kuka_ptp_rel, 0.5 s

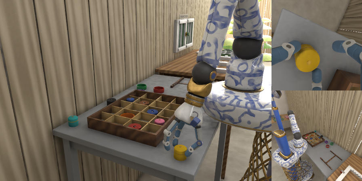R joints -66 34 -9 133 13 -7 67, 302 332 45, 27 23 -93, 91 -37 18, 58, tips 0 -37 146, 32 18 146, -32 19 146. Torso joints 569. Base. Camera 278 988 458, 22 -92 -32, -97 -23 -2

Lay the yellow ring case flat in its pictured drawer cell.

GRIP(41.4)
SET_thumb({thumb_x 0.0, thumb_y 6.2, thumb_z -0.6})
SET_index({index_x -4.8, index_y -2.5, index_z -0.7})
SET_middle({middle_x 4.6, middle_y -2.4, middle_z -0.7})
